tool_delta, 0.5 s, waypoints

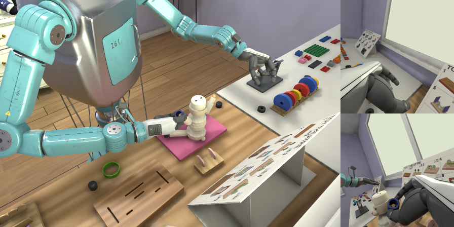R 18 544 571, 52 34 78, 85 -29 -44, 13, tips 15 27 124, 16 66 125, 6 45 63. L 337 509 714, 17 57 -80, -98 0 -21, 28, tips 15 -17 125, 15 -76 125, 6 -43 75. Base. Camera 1460, -1 68 73, 100 2 0

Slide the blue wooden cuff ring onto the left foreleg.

R487501516500500500487t501514496i502486496m500500500 L500500500500500500501t501500500i500500500m500500500
